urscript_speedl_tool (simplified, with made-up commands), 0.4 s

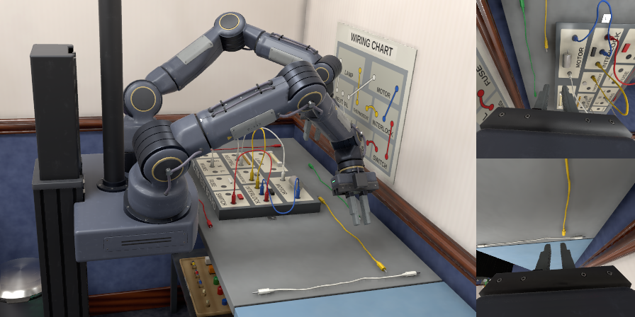R 352 654 1258, 17 77 -62, 96 0 27, 19. L 253 545 1582, -6 97 25, -98 0 -21, 24. Base. Camera 750, 2 37 93, 100 -6 0

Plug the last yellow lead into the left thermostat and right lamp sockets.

right: speedl(in_tool([0.006, 0.058, 0.097, 0.01, -0.56, 0.00]), a=5)
right: rq_move(212)
left: speedl(in_tool([0.022, -0.110, 0.152, 0.02, -0.53, 0.06]), a=5)
left: rq_move(199)
set_base([0.000, 0.000, 0.000])
